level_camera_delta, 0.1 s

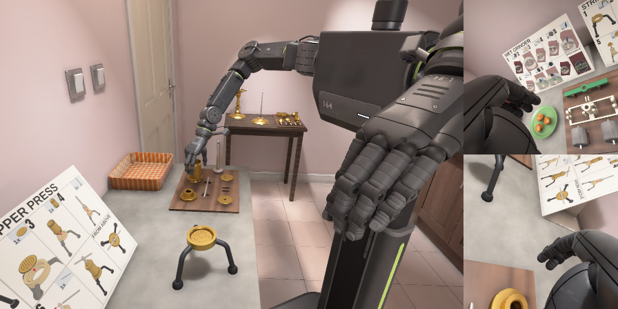R -110 456 916, 0 100 1, -54 1 -84, 73, tips 12 -4 104, 20 83 105, 5 83 105, -8 33 55, -18 33 50. L 138 136 214, 0 100 0, 91 0 42, 81, tips 13 10 103, 18 -89 104, 3 -90 105, -11 -90 102, -24 -88 86. Base. Camera 599, 2 40 92, 100 -4 0

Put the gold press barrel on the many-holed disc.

R491504550499485500499t500500500i500500500m500500500r500500500l500499500 L500500500500500500500 B500500500
